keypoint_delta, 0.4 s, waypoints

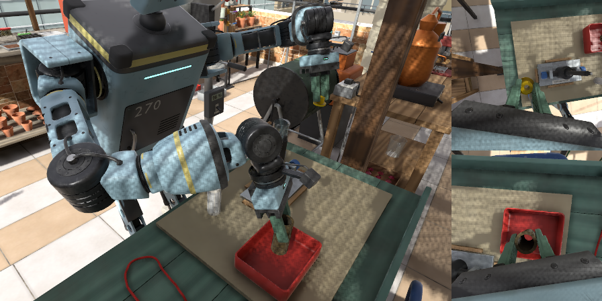R 139 458 427, 34 93 -15, -38 -1 -93, 35. L 293 321 820, 16 95 -29, -87 0 -49, 23. Base. Camera 566, 2 53 84, 100 -4 0

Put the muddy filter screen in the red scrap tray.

R499527500499501497502501505 L501500500518500511481500490 B500500500
